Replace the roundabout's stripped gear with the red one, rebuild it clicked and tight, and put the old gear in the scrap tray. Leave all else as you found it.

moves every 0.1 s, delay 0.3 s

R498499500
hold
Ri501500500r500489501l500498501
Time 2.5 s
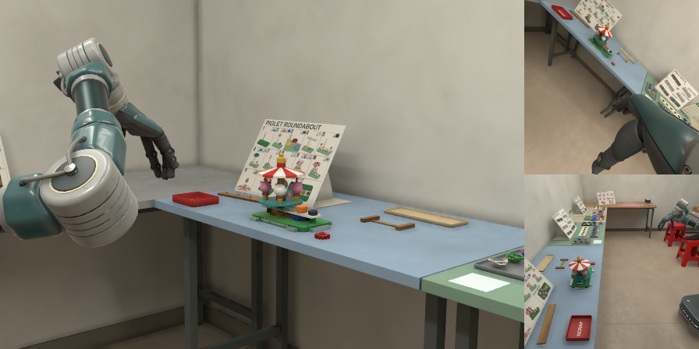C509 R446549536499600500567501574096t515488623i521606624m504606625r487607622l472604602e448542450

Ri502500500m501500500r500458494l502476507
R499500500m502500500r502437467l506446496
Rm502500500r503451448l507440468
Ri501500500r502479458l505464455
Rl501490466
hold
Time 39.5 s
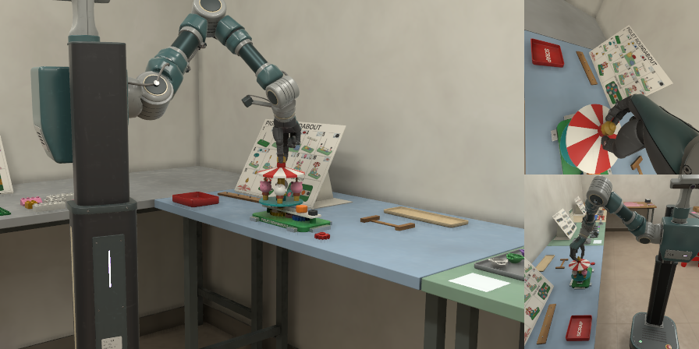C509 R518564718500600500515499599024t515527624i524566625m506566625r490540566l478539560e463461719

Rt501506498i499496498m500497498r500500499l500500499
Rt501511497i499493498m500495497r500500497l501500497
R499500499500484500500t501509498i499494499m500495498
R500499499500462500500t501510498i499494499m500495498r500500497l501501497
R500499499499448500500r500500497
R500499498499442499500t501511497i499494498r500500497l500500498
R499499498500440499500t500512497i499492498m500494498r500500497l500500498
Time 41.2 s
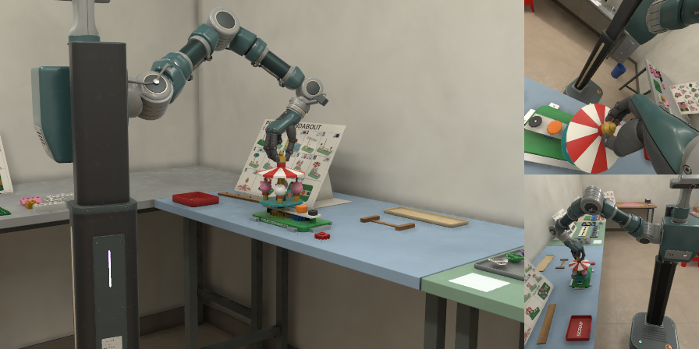C509 R517564719500600501424501435019t515530624i523564625m506563625r490542557l478542551e468469724

R500499499500440499500
R500499499500440499500e468480494
R501499499500441499500
R501499499500441498500
R500499499500441498500
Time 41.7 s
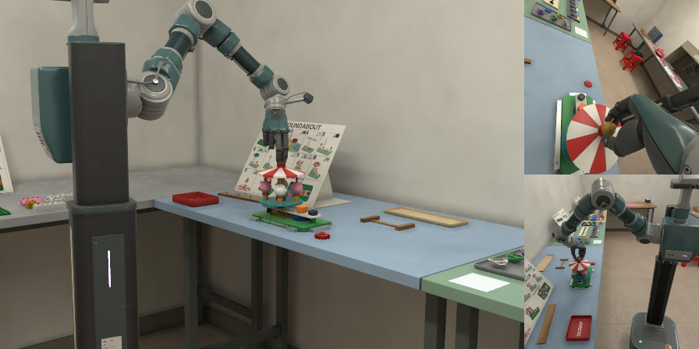C509 R517564719500600500523501403019t514530624i523564625m506563625r490543556l478542551e451460724

R500499499500440498500t503516495i499493498m500495498
R500499499500440499500
R500499499500441499500
R500499499500441499500
R500499499500441499500e523509506
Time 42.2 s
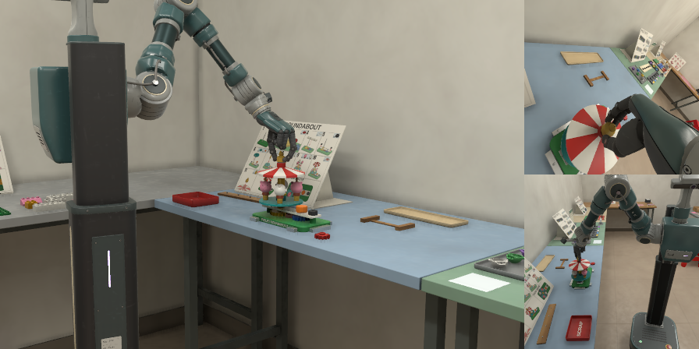C509 R517564719500600500597500476019t515529624i523563625m506562624r490543556l478542551e440452719

R500499499501441499500e539505495
R500499499501441499500
R500499499501440499500
R500499499500440499500e544516496
R500499499500441500500t500515495i499491497
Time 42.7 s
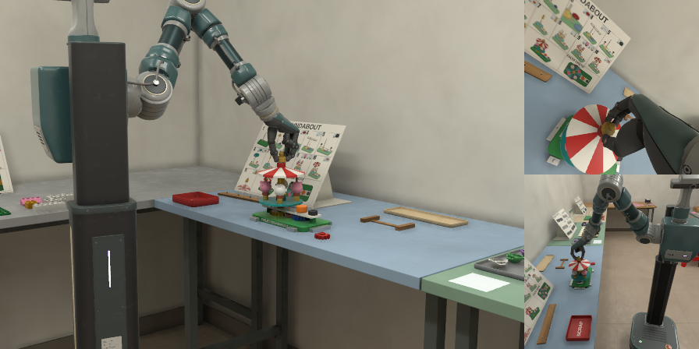C509 R518564718500600499566500575019t515529624i523564625m506562624r490543556l478542551e453455718

R500499499500458500500
R500499498501481501500
Rt500514496
Rt500513496
Ri499491497
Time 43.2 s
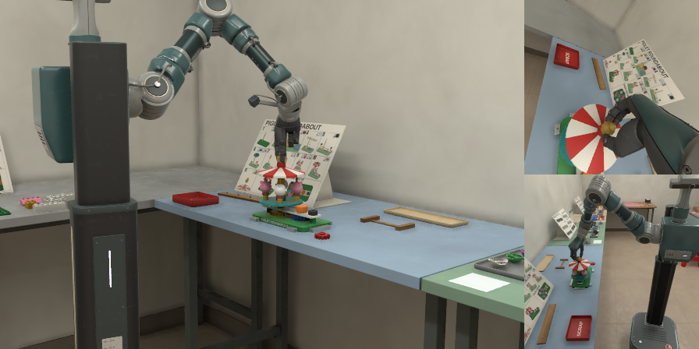C509 R518564718500600500490500599019t515530623i524565625m506563625r490543556l478542551e468460716

R499499499500501500500t500506499i500496499m500497499
R499499499500502500500t500499500i500501500m500501500
R499499499500505500500
R499499499500510500500t500499500i500502500m500502500
R499499499500524500500t500498500i500502500m500502500
R499499499500543500500t500496500i500504500m500503500
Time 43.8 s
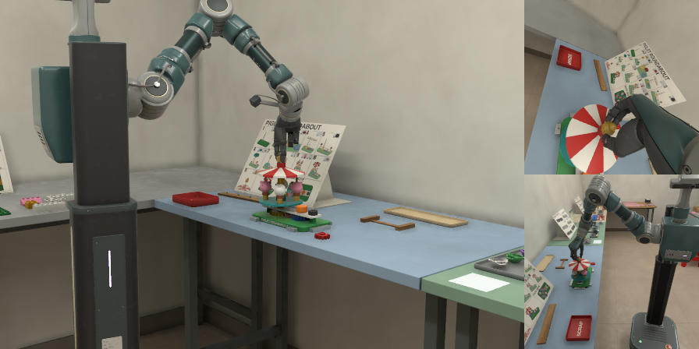C509 R518564718500600500492500600022t515529624i524566625m506565625r490543556l478542551e468460716

R498499500500554500500m500503500e464493512
R498499500500557500500m500503500r500499502l500499503
R499500500500557500500t501498500r500498506e454499515
R499500500500557500500r500499504l501497504
R499500499500557500500m501501500r500497504l501499504e466494501
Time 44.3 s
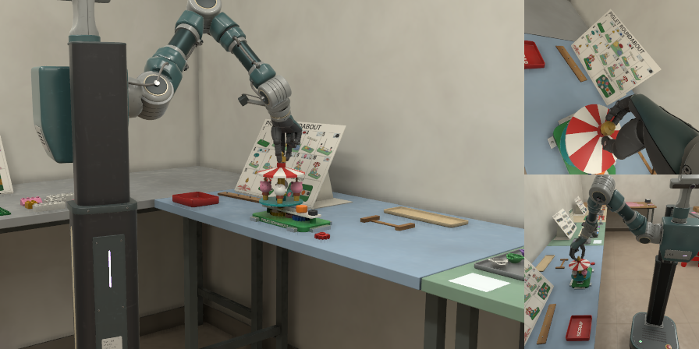C509 R517563719500600500555500584030t514525624i524570625m506569625r490543556l478542551e452457721

R500499499500556500500t500499501r500498504l500499504
R501499499500555500500
R501499499500556500500l500500502
R500499500500557500500r500501502e522500495
R499499501500558501500l501500501
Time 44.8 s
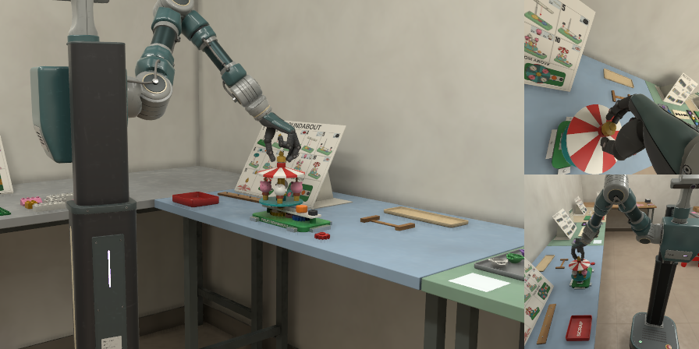C509 R517564719500600501600500496033t515523624i524571625m507571625r490539563l478539558e440452719

R498500501500557501500
R499500500501557501500
R500500499501557501500
R501500499501557502500
R501500499501557502500e539523503
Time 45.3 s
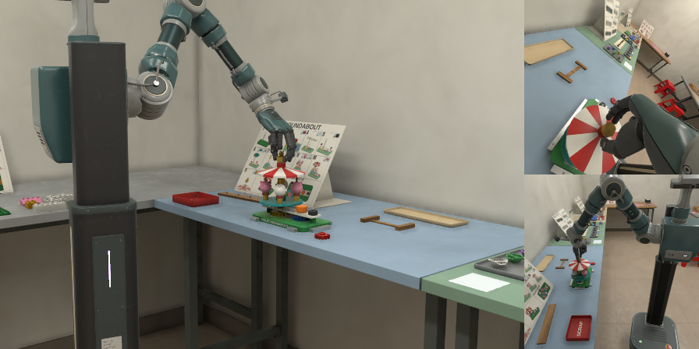C509 R517563719501600500547500412033t515523625i524571625m507571625r490540566l479539559e450456720

R501500499501558501500
R501499498501558501500
R501499498501557501500e534516492
R501499498501557501500
R501500498501557501500
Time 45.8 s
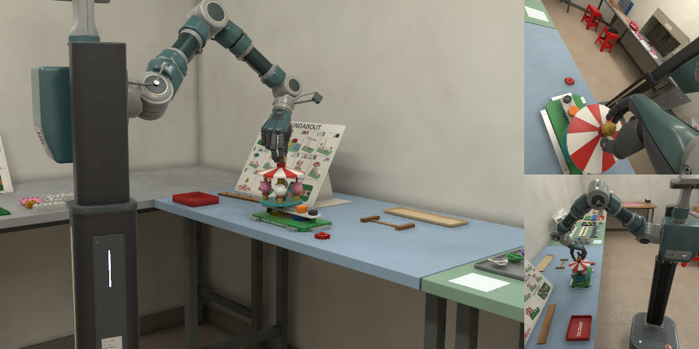C509 R517564719501600500447501416033t515523625i524571625m507571625r490540566l479539559e467466722

R501500498501557501500e519503488
R500500498501558501500
R499499498501558501500e505499495
R500500498501557500500e496501503
R500499498501557499500
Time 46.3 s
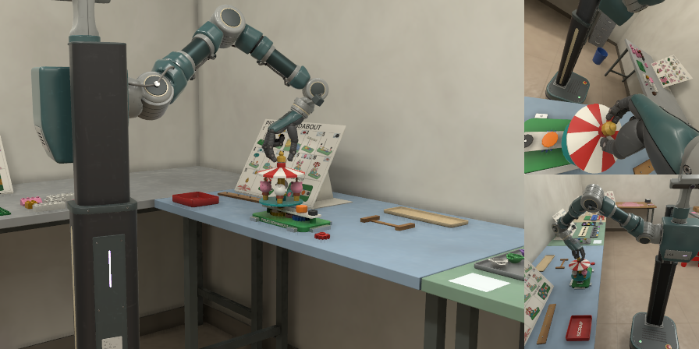C509 R518563719500600500401500514033t515523625i524571625m507571625r490540566l479539559e477468717

R500499498501557500500
R499499498501557500500
R499500499500556500500
R499499499500542500500
R499499499500520500500
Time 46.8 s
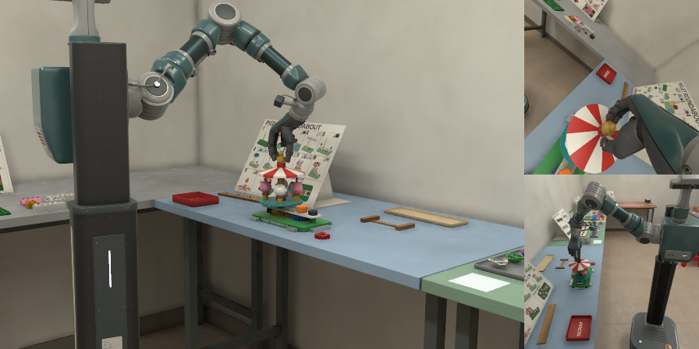C509 R518563719500600500454500589033t515523625i524571625m507571625r490540566l479539559e471464718

hold
hold
Rt500502500i500499500
Rt500506500i500495500m500495500
Rt500506500
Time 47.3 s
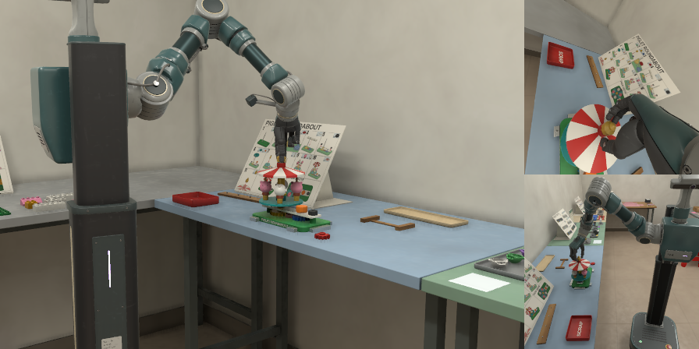C509 R518563718500600500501500600033t515523625i524571625m507571625r490540566l479539559e465462719

Rt500506500i500495500m500495500
Rt500505500i500495500m500495500
Rt500501500i500499500m500499500
Rt501507498i499496499m499497499r500500499l500500499
Rt501514495i499493497m499495497r500500497l500500497
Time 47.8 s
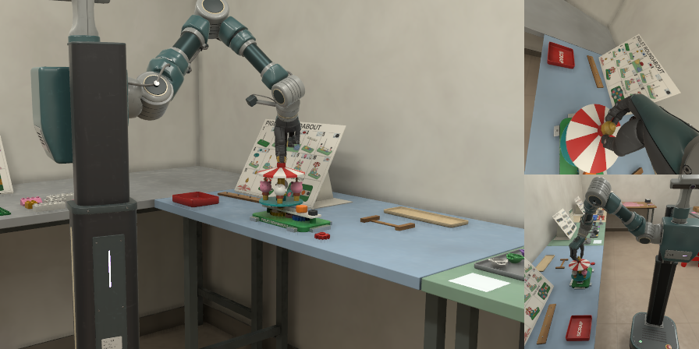C509 R518563719500600500501500600022t515529625i524566626m506565626r490540566l479539559e465462719

Rt502518494i499491497m499492497l501500497
R500500499500486500500r500500497
R500499500500464499500i498491498m500492497r500500497l501501497
R500499500500449499500t501514496i498492498m500494498
R500499499500444500500t500512496m500495498r500500497l500500498
R499500499500443500500t500514496r500501497l500500498
R499500499499442500500t500516495i499490497m500494497l500500498e514513501
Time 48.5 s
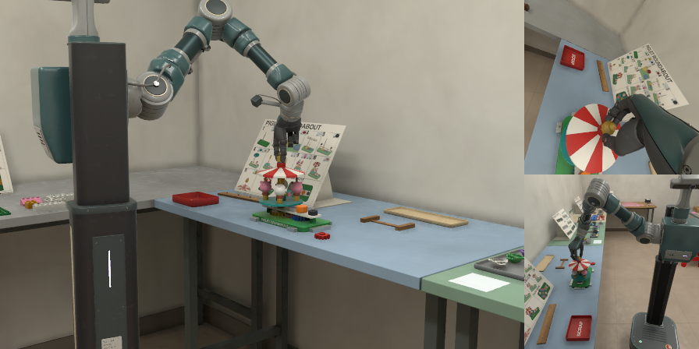C509 R518563719501600500468500595019t516531624i524565625m506564625r490540561l479540555e471465718

R499499499499442499500r500501498l500501498
R499499499500442499500
R499499499499443500500r499501499l500501499
R500499499499443500500
R500499499499442499500e485499510
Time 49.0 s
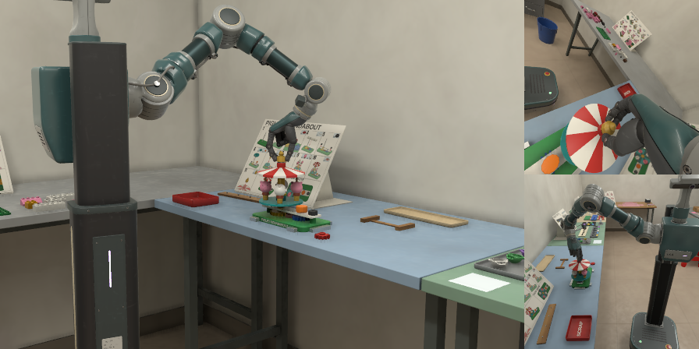C509 R518563719501600501402501518019t515531624i524565625m506564624r491541557l479540552e475470720

R500499498500442499500r500501499l500501499
R500499498500442499500
R500499498499443499500e470488507
R500499498499443499500
R500499498499442499500
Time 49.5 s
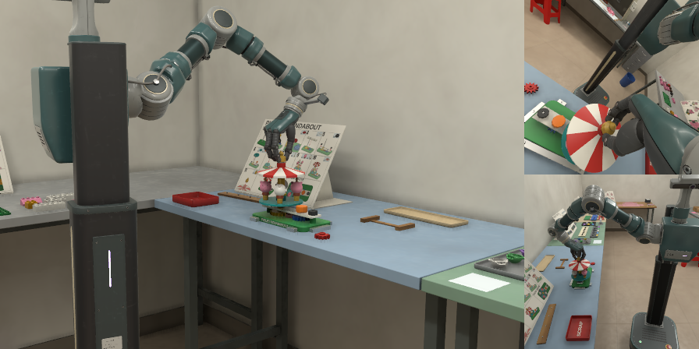C509 R518563719500600501436501423019t514531624i524565625m506564624r490542556l478542551e464467725

R500499498500442499500e469481494
R500499498500442499500
R501499498500443499500
R501499499499443498500
R501499499500443498500
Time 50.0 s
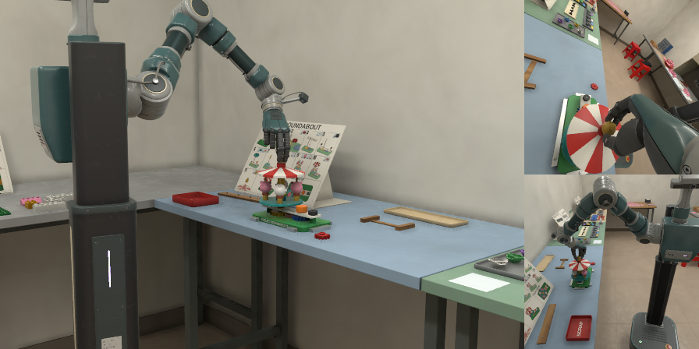C509 R517563719500600501536501407019t514530624i524564625m506564624r490542556l478542551e447457723

R501499499500442499500
R501499499500442499500
R500499499500443499500t502518495m501495499r500501500
R500499499501443499500e521508504
R501499499501443499500
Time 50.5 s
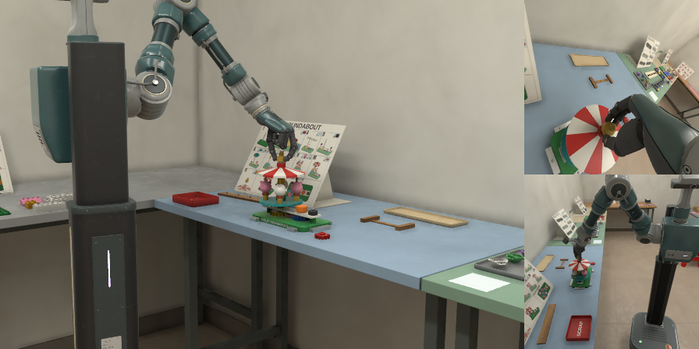C509 R517563719500600500599500486019t514529624i524564625m506563624r490542556l478542551e440452719

R501499499501442499500e547502487
R501499499500442499500
R501499499501442499500e543515496
R500499499500443500500
R500498499500457500500
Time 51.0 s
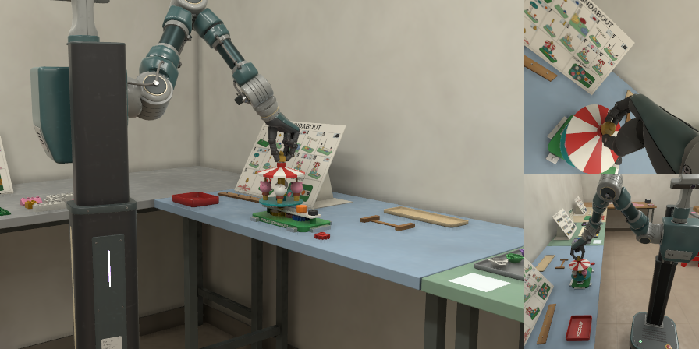C509 R518563718500600500561500579019t514530624i524564625m507564625r490543556l478542551e457454716

R500495498500480500500
R499494498
R499496499500500500500t502512497i499494499m499496499
Ri499493498m499496498
hold
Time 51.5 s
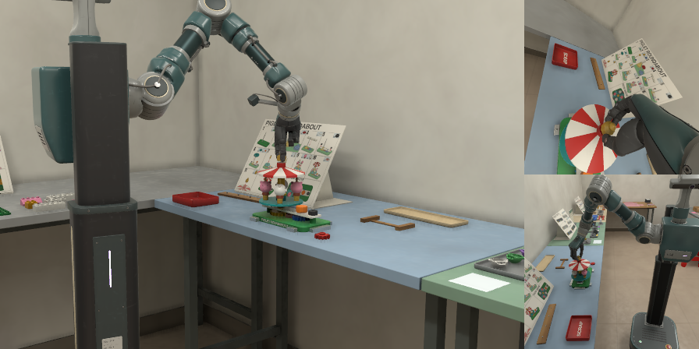C509 R518562718501600500494500600019t514530624i524564625m507564625r490543556l478542551e466459716

hold
hold
R499488501501506500500
R499478506501513500500
R498475519500524500500
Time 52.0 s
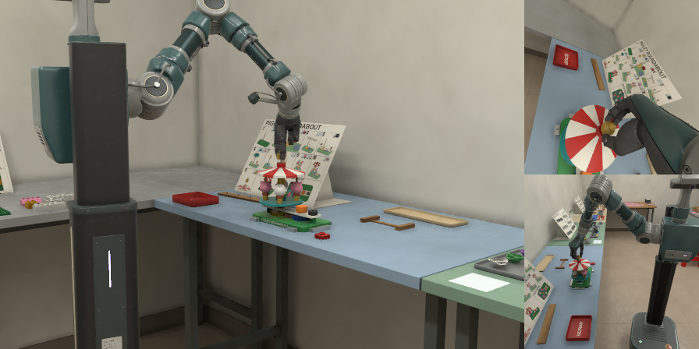C509 R518562718500600500495500600019t515530624i524565625m506564625r490543556l478542551e466459716

R497480535500534501500
R494490547500541501500t501513496e444504524
R490501551500543500500t502515496i498492498m500495499e440512526
R485511547500542500500t502516495i498491497m500494498e441519525
R482516541500540500500t502517494i498490497e448522520
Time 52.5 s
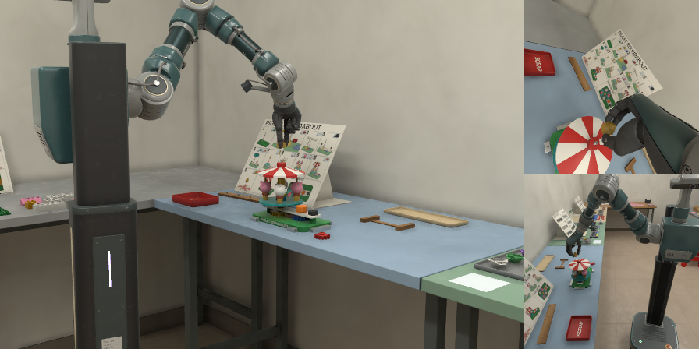C509 R517552729500600500535500594019t515530624i524565625m506564625r490543556l478542551e445456722

R482517529501533500500t502517495m500493497e461517513
R485514516501524499500t502516495e479506503
R487513507500519500500e492498497
R487512506500517500500e496497497
R486511507500516500500e491504502
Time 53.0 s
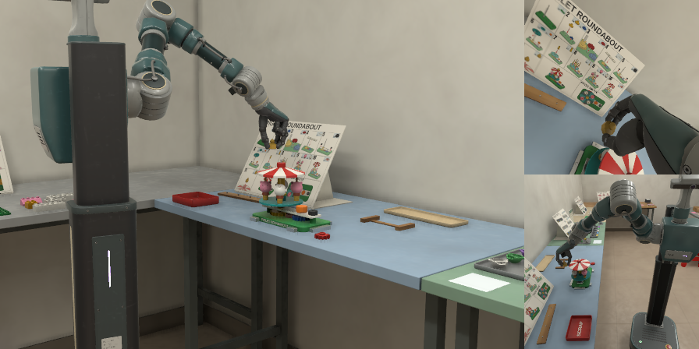C509 R510559750500600500586500551019t515531624i523565625m506564625r490543556l478542551e422464730

R484513507500518500500e474524514
R480518502501522500500
R475522498500526501500t501512497i499492498m500496499
R473523494500528501500t501513497e446575514
R473525489500532500500t500512497e460562504
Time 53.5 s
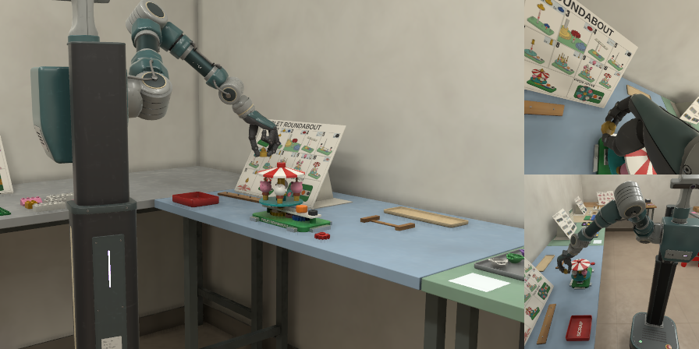C509 R501567754500600500599500516019t515531624i523565625m506564625r490543556l478542551e409473734

R473526484501535500500t501514496i499491498m500494498e472547499
R471529480501539501500t501516495i499490497e481534498
R468532476500542501500t502517495m500493497e494518500
R469535473500545500500e505505504
R472537473500546500500e518497510
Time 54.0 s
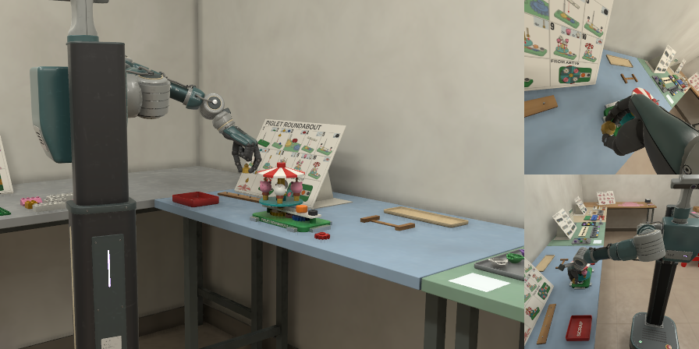C509 R488579749501600500594500465019t515530624i524565626m506564625r490543556l478542551e388503736

R478537478501541501500e526500514
R486535486501532501500e525510514
R492531493501520501500e519517511
R496525497500509501500e514517508
R498516499t501511497i499493498m499496499e509512505
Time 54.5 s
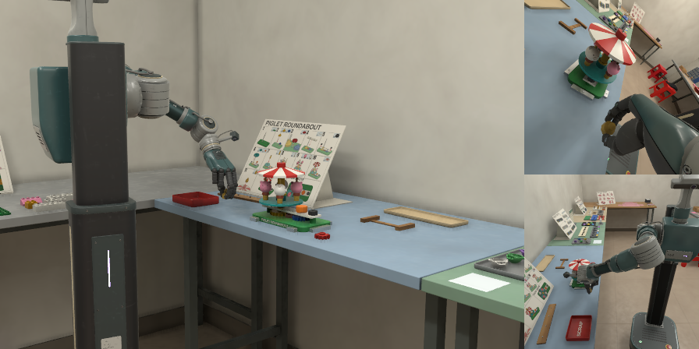C509 R474598737501600500543499410019t515530624i524565625m507564625r490543556l478542551e395506740

R500507499e503506502
R500502499
Rt502513496i498492497m500494497
Rt502515495i498491497
Rt501508498i499495499m500497499
